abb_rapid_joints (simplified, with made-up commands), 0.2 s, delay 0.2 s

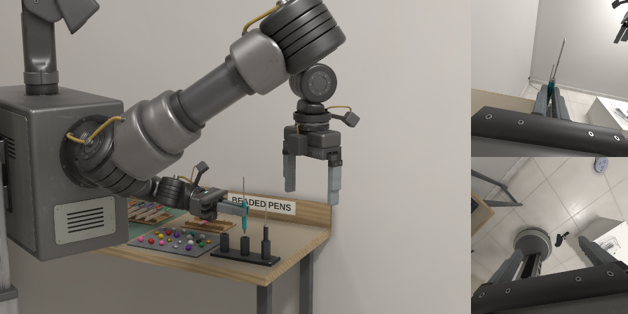R joints 143 46 -128 122 -76 31 158, 427 -346 278, 0 0 -100, 0 -100 0, 110. L joints 66 43 -101 106 16 3 -115, 565 55 122, 43 -90 -10, -90 -43 -1, 10. Torso joints 669. Camera -478 -1349 640, 58 79 -21, 81 -59 -1
T_ROB_R: MoveAbsJ [143.3,46.3,-127.8,121.8,-75.5,31.3,157.5], v10, fine, tool0;
T_ROB_R: g_MoveTo 110.0;
T_ROB_L: MoveAbsJ [65.8,43.3,-101.3,105.6,15.8,2.6,-115.0], v10, fine, tool0;
T_ROB_L: g_MoveTo 10.5;
Set_torso [668.7];

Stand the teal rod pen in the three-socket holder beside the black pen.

T_ROB_L: MoveAbsJ [64.0,42.3,-101.5,103.4,16.7,3.8,-116.0], v80, fine, tool0;
T_ROB_L: g_MoveTo 8.6;
